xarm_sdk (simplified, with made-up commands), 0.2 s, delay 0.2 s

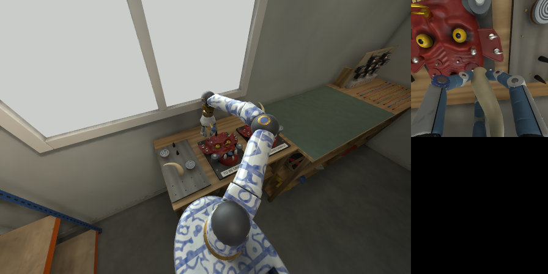R 551 -208 989, 0 0 -100, 65 76 0, 25, tips 0 -21 146, 18 11 146, -18 10 146. Base. Camera 10 111 1610, 60 -34 -72, -49 -87 0
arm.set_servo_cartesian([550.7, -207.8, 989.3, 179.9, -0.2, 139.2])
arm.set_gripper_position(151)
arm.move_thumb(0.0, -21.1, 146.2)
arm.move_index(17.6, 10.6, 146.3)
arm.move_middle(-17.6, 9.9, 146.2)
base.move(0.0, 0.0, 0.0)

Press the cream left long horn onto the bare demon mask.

arm.set_servo_cartesian([553.8, -227.4, 974.3, 180.2, 0.1, 141.7])
arm.set_gripper_position(63)
arm.move_thumb(0.0, -9.1, 140.9)
arm.move_index(1.8, 1.2, 138.1)
arm.move_middle(-1.8, 0.9, 138.0)
base.move(0.2, -0.2, 0.0)
